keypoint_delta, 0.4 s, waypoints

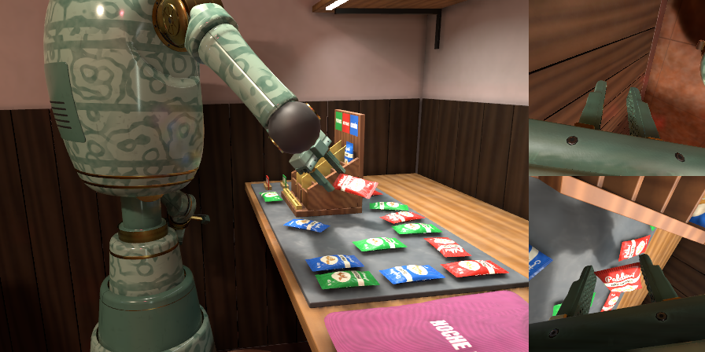R 175 248 1050, 66 75 9, 54 -55 63, 53. L -314 532 1348, -25 80 55, -5 56 -83, 26. Base. Camera 1179, 0 22 98, 100 2 0

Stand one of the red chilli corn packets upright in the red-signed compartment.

R479424570507496545523479441 B500500500
